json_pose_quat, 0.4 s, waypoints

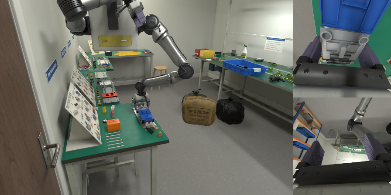R 207 166 646, 16 43 -89, -95 -16 -25, 94. L 89 162 58, 0 1 -100, 24 -97 -1, 83. Base. Camera 1332 155 674, -92 3 -40, 4 100 -1
{"right": {"position": [0.207, 0.166, 0.646], "rotation": [0.223, -0.759, 0.607, 0.074], "gripper": 0.094}, "left": {"position": [0.089, 0.162, 0.058], "rotation": [0.003, -0.993, -0.119, 0.000], "gripper": 0.083}, "base": [0.000, 0.000, 0.000]}

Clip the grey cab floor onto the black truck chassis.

{"right": {"position": [0.207, 0.166, 0.647]}, "left": {"position": [0.089, 0.161, 0.045], "rotation": [-0.002, -0.993, -0.119, -0.002], "gripper": 0.074}}
